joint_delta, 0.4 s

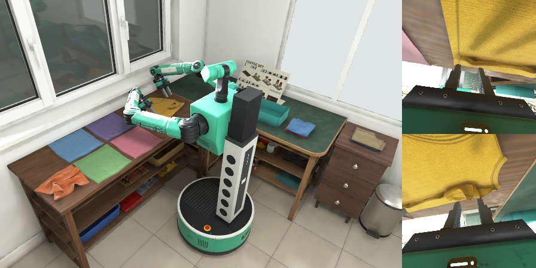R joints 102 9 -133 40 -39 110 -162, 681 -188 852, -61 -4 -79, 7 -100 0, 35. L joints 83 13 -91 57 126 -111 60, 593 54 808, -73 -14 -67, 19 -98 0, 35. Torso joints 480. Base. Camera -759 1210 1963, 49 -63 -60, -76 -64 5

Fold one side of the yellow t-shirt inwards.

R536546578583411404550500 L547520496554442551511500 B500500500
